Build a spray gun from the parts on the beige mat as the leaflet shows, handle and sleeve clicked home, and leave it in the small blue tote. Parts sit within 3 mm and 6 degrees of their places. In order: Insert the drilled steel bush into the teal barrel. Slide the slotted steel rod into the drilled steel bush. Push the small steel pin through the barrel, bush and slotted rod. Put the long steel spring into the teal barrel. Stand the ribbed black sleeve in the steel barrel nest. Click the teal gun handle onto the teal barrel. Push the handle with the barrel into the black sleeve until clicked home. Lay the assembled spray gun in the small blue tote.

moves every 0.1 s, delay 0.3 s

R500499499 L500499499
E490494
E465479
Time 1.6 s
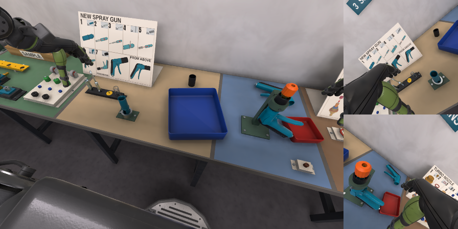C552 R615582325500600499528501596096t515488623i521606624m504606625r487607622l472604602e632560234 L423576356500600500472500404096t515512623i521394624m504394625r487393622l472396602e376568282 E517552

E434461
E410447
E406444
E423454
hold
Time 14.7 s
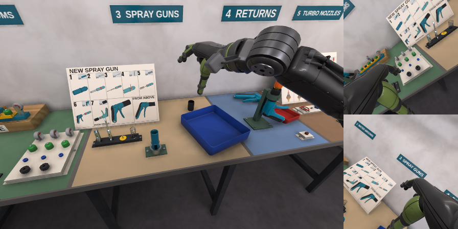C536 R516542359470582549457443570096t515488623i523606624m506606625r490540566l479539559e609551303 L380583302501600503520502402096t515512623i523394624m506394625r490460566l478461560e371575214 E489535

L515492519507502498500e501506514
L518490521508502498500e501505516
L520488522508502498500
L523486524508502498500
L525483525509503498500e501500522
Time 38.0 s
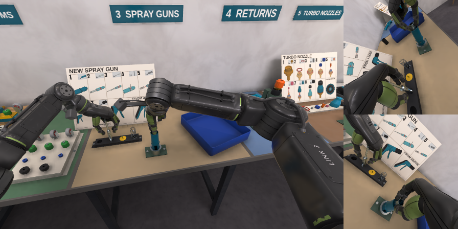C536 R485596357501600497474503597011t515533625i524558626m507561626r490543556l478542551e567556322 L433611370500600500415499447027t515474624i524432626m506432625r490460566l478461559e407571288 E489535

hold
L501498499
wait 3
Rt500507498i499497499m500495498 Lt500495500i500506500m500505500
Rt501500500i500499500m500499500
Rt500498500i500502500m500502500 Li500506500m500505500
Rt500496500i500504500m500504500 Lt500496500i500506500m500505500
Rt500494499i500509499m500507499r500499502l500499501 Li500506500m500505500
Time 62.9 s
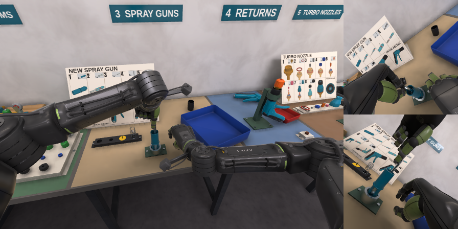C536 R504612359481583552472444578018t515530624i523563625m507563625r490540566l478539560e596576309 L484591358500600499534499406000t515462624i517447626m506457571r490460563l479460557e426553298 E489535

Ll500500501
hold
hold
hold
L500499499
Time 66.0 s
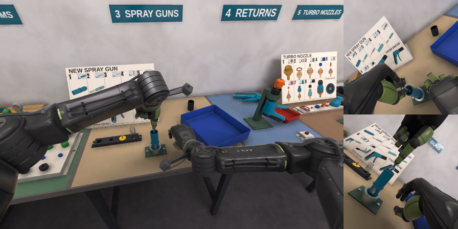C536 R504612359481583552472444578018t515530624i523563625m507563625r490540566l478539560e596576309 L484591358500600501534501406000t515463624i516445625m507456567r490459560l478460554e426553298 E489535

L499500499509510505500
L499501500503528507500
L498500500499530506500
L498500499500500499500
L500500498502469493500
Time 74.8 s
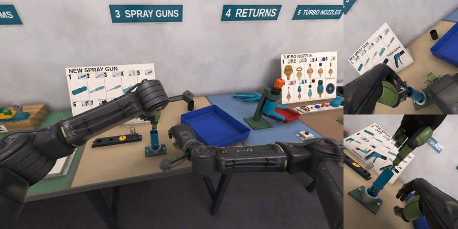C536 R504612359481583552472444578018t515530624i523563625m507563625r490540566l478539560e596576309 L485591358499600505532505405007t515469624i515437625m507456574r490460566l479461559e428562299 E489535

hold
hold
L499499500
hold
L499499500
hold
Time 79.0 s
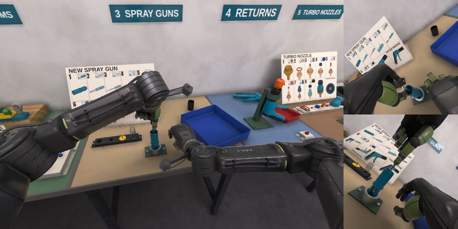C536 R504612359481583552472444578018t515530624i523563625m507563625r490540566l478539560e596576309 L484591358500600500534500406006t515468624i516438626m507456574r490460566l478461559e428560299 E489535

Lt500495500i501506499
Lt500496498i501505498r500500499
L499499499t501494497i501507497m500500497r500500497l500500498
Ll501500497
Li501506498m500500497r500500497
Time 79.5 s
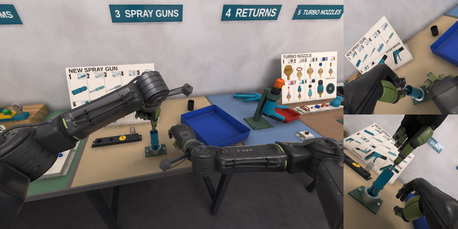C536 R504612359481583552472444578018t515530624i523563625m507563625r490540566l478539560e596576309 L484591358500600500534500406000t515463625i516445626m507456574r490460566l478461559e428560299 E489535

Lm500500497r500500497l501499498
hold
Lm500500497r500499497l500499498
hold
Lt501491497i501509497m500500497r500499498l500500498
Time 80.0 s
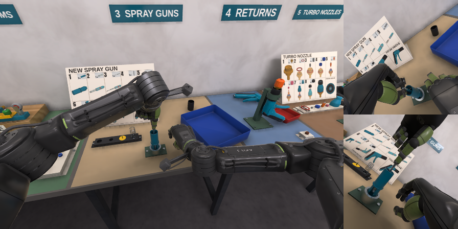C536 R504612359481583552472444578018t515530624i523563625m507563625r490540566l478539560e596576309 L484591358500600500534500406000t515463624i516445626m507456569r490460562l479460556e428560299 E489535

Lt501490497i501510497m500500497r500499498l500499498
Lm500500497r500499497
Lt501490497m500499498l500499498
Lm500499498r500499498
hold
hold
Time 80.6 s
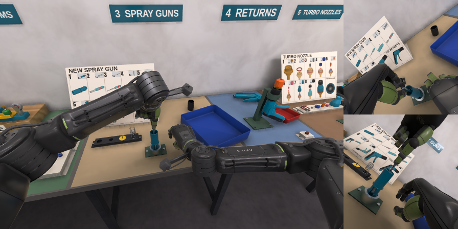C536 R504612359481583552472444578018t515530624i523563625m507563625r490540566l478539560e596576309 L484591358500600500534500406000t515463624i516446626m507456564r490458558l478459553e428560299 E489535

L499499499503500501500
L499499499508500502500
L499499499512500503500
L498499498513500504500
L498500499509510505500
L499500500503528507500
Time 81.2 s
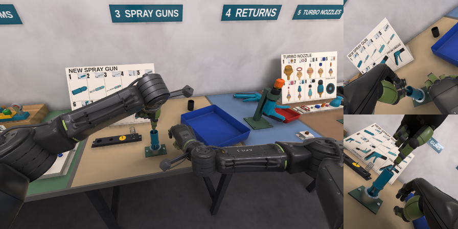C536 R504612359481583552472444578018t515530624i523563625m507563625r490540566l478539560e596576309 L484591358498600507534508406000t515463624i516446626m507455563r490457556l478458551e427561298 E489535

L499500500499530506500
L498500499500500499500
L500500498502469493500
L502500498503455491500
L501500498503454491500
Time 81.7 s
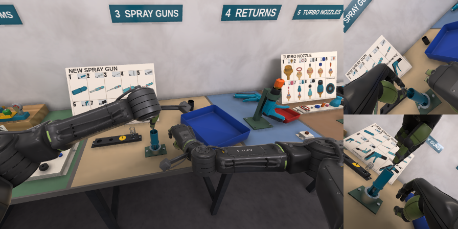C536 R503612359481583552472444578018t515530624i523563625m507563625r490540566l478539560e596576309 L483591359494598518504519402000t515462624i516446626m507455563r490457556l478458551e420562296 E489535

L499500498501482497500
L498500499499520505500
L497500500497541508500
L498499499497546509500
L499499499498529506500
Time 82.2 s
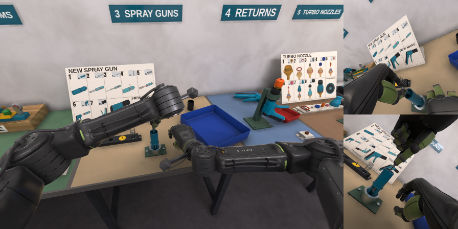C536 R502613356481583552472444578018t515530624i523563625m507563625r490540566l478539560e594577306 L483592356494598518552519417000t514462624i516446626m507455563r490457556l478458551e428565297 E489535

L500499499501494498500
L501499499502472494500
L501500498502478496500
hold
hold
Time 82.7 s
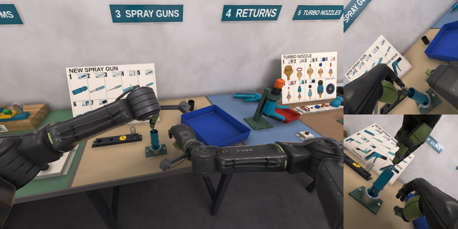C536 R504612359481583552472444578018t515530624i523563625m507563625r490540566l478539560e597576309 L484591359494598518520519404000t515462624i516446626m507455563r490457556l478458551e425565298 E489535

hold
L500499499494500498500
L500499499487499495500t503491498i502511496
L500500498483500494500
L500500498482501494500
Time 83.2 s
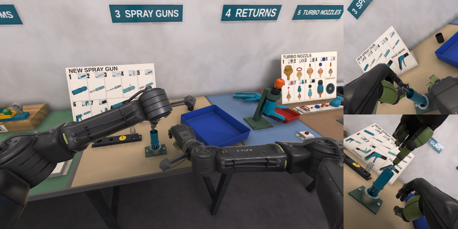C536 R504612359481583552472444578018t515530624i523563625m507563625r490540566l478539560e596576309 L484591359494598518533519407000t515462624i516446626m507455563r490457556l478458551e427565298 E489535

L500499498487514495500
L499499499495532496500i501509496
L498499499500526498500
L498499499501492500500
L500499499500464503500t501489496i501508497
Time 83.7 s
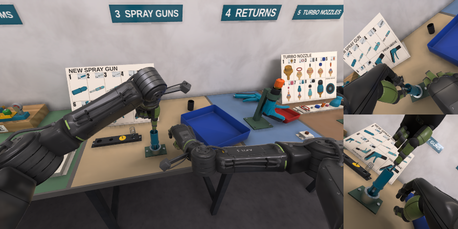C536 R504612359481583552472444578018t515530624i523563625m507563625r490540566l478539560e596576309 L485591358503600491520491402000t516464625i517447626m507455563r490457556l478458551e426565298 E489535

L502499498499453504500
L501499498499458504500
L499499499500490501500
L498499499501526498500t501491497i501507498
L497499499501544496500
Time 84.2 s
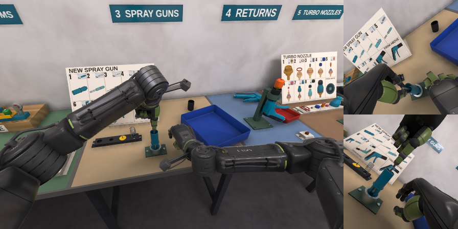C536 R504612359481583552472444578018t515530624i523563625m507563625r490540566l478539560e597576309 L485591358504600491552491415000t516463625i516446625m507455563r490457556l478458551e438563300 E489535

L498499499501547496500t501489496i502509497
L500500499501523498500
L501500499500485501500
L501500498500470502500t500490497
L501499498500480502500
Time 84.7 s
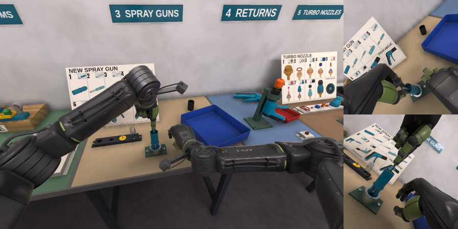C536 R503612359481583552472444578018t515530624i523563625m507563625r490540566l478539560e596576309 L484591358503600491506491401000t516463624i517446626m507455563r490457556l478458551e426567297 E489535

L499499499
hold
hold
L499499499503500501500
L500499499510500503500t503489497
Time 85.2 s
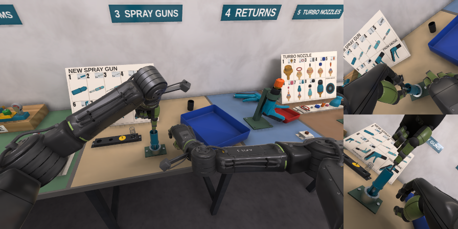C536 R502613356481583552472444578018t515530624i523563625m507563625r490540566l478539560e594577306 L483592355503600492534491406000t515463624i517446626m507455563r490457556l478458551e430566297 E489535

L500499498515500505500
L499499498516500505500
L498500499516500505500
L499500499516500506500
L499500499513509507500
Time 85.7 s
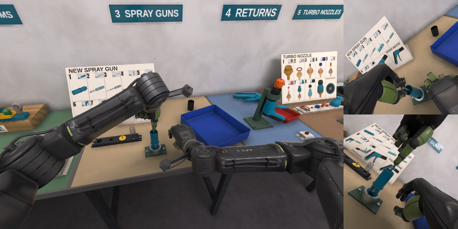C536 R504612359481583552472444578018t515530624i523563625m507563625r490540566l478539560e596576309 L484591358497600507534507406000t516462624i517446626m507455563r490457556l478458551e429567298 E489535

L499499499504526509500t501493498i500509497
L499499500498531509500t501494498i500508497
L499499499500504501500t501495498m500500501
L499499499503472491500t501498499i501506498m500501502r500500501l501501501
L502499498505456487500t501496499i501507498m500501503r500501502l501501502
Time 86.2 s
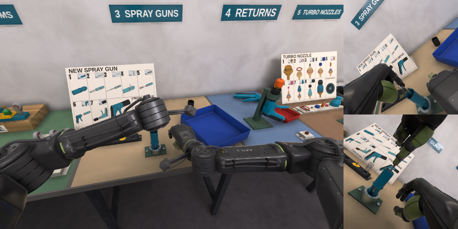C536 R504612359481583552472444578018t515530624i523563625m507563625r490540566l478539560e596576309 L484591358490596527509528404000t516461624i516444626m507455563r490457556l478458551e420568295 E489535

L501499498505454487500t501494498i501508497
L500499498502480494500t501493498i502509497m499500500
L499499499498516505500t501492498i502510497m500499499r500499499l500499499
L497499500496538512500t501491497i502511496m500499498
L497499499496544513500t500492497i501510496r499499498l500499498
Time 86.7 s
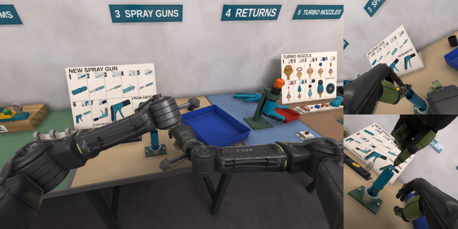C536 R504612359481583552472444578018t515530624i523563625m507563625r490540566l478539560e596576309 L484591359491596527558528423000t516462624i516445626m507456566r490458558l479459553e435571299 E489535

L499499499497532509500t500491497i501511496m500500498
L500499499501498499500
L501500499503473491500t500493498i502509497
L502499498503477493500t500494498i501508497
L500499498501491498500t501493498i502509497
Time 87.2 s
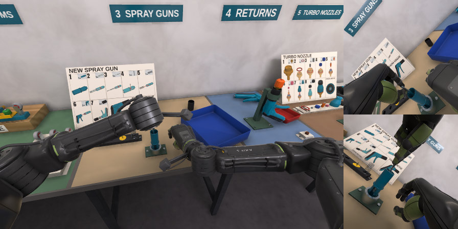C536 R504612359481583552472444578018t515530624i523563625m507563625r490540566l478539560e597576309 L484591359490596527505528404000t517462624i516445626m507455563r490457557l478458551e423570296 E489535

Lt501494498i501508497
Lt501497499i501505498m500500502r500500501l500501501
L499499499499500499500m500501503r500501502l501501502
L500499500494500498500m500501503r500501503
L500498500490500496500m500501503l501501502e502491502
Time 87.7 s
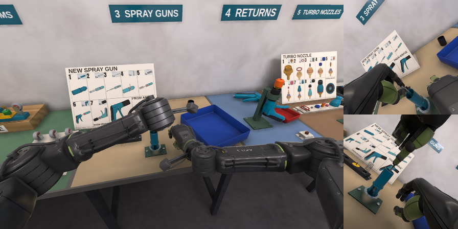C536 R503612359481583552472444578018t515530624i523563625m507563625r490540566l478539560e596576309 L484591358490596527532529410000t516462624i516445626m507455563r489457556l478458551e428572297 E489535

L500498500488500495500e501483503
L499498500488500495500e498481502
L499498500488500496500e500481502
L499497500489500496500t500497499i500503499e502484502
L499497499493500497500t500499500i500501500
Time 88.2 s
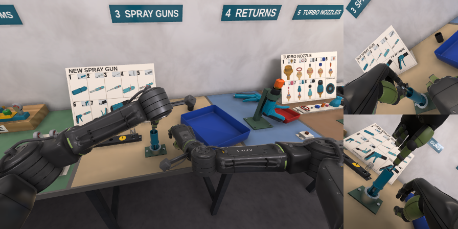C536 R504612359481583552472444578018t515530624i523563625m507563625r490540566l478539560e596576309 L484591358496599513534513407000t516463624i516445625m507456567r490458560l479460554e428566298 E489535

Lt500501500i500499500
Lt500503500i500497500
Lt500504500i500496500
hold
Lt500501500i499496500m500500502r500500502l500500502
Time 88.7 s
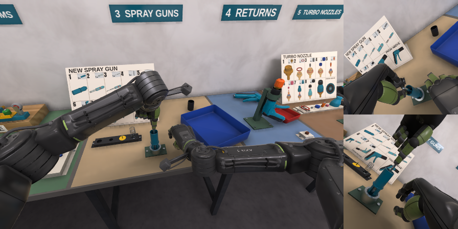C536 R504612359481583552472444578018t515530624i523563625m507563625r490540566l478539560e596576309 L484591358501600500534499406000t516464624i516444626m507456567r490458560l479460554e428562298 E489535

Lr500500503l500500503
Lt499500500m500500502r500499503l500500503
Lm500500502r500500502
Li500499500m500500502r500500502l500500502
Lm500500502
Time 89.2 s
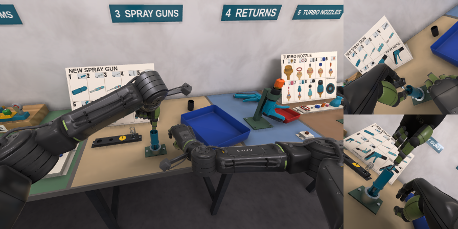C536 R504612359481583552472444578018t515530624i523563625m507563625r490540566l478539560e596576309 L484591358501600500534500406004t516467624i516439625m507456569r490458562l478460556e428562299 E489535

Lm500500502
L500499499m499500502r500501501
Lm499500502l501501501e499495500
L500499500r500501501
Lm500500501r500501501
L500499499
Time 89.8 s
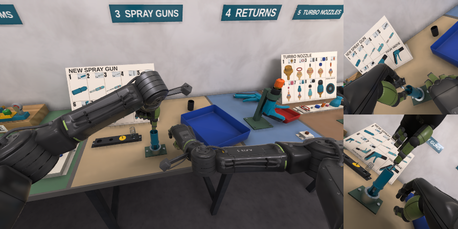C536 R504612359481583552472444578018t515530624i523563625m507563625r490540566l478539560e596576309 L484591358501600500534499406005t515468624i516438625m506456573r490459565l478460559e428561299 E489535

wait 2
Lt500495500i500505500
hold
Li500505500
Lt500496500i501505500
Lt500496500i501505500
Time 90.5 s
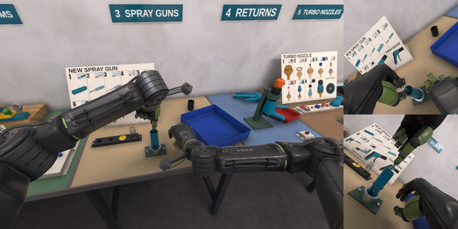C536 R504612359481583552472444578018t515530624i523563625m507563625r490540566l478539560e596576309 L485590358501600500534500406000t515464624i516442626m506456574r490460566l479461560e428560299 E489535

Lt500499499i500502499
Lt501495498i501506498m500500499r500500499l500500499
Lt501490496i501510496m500500497r500500497l501500497
hold
Lt501490497m500500497r500500497l501499497
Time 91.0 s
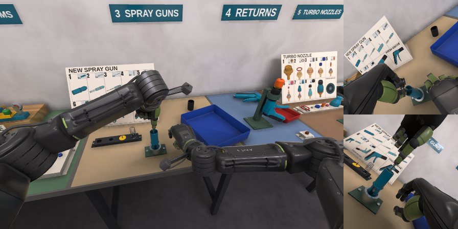C536 R504612359481583552472444578018t515530624i523563625m507563625r490540566l478539560e596576309 L485590358501600500534500406000t515463624i516445626m506456574r490460566l479461559e428560299 E489535

Lm500500497r500500497l501500497
Lm500500497l500500498
Lm500500497r500500497l500500498
L499499499502500501500
L498499498507500503500m500500497r500499497l500499498
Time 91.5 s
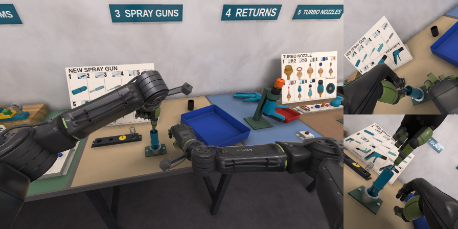C536 R504612359481583552472444578018t515530624i523563625m507563625r490540566l478539560e596576309 L485590358501600500534500406000t515462624i516445625m506456569r490460561l479461555e428560299 E489535

L498499497513500505500
L497499497516500506500m500500497r500499498l500499498
L498500497514496504500
L499500497510479498500m500499498r500499499l500499499
L500500498506465493500
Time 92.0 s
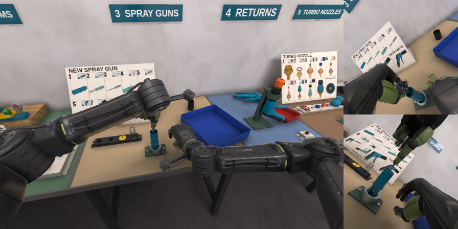C536 R504612359481583552472444578018t515530624i523563625m507563625r490540566l478539560e596576309 L484591358494599516533517407000t515462624i516445626m506456565r490459557l478460552e426561298 E489535

L500500499502486497500
L499500500498522506500t503491497i502510496m500500499r499499499
L496500500496542511500
L497500499495546512500
L499499499497530507500
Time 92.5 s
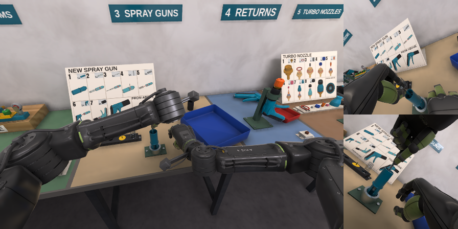C536 R502613356481583552472444578018t515530624i523563625m507563625r490540566l478539560e594577306 L482592356492597523546524415000t514461624i516445626m506455563r490458556l478459551e427564296 E489535

L501499499501495498500
L501499498503467491500
L502499498504456489500
L500500498504461491500
L499500498501491498500
